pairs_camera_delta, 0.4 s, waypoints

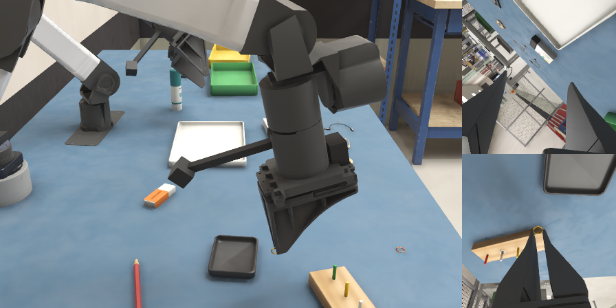R 57 103 598, 22 87 44, -16 -42 89, 11. L -61 -159 1054, 77 64 1, -15 17 97, 75. Camera 1259, 0 -91 -42

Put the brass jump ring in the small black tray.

R: position x=-57 y=-6 z=+41 rotation rx=+1.4 ry=-4.0 rz=-9.1 grip=-2 | L: position x=+0 y=+0 z=+0
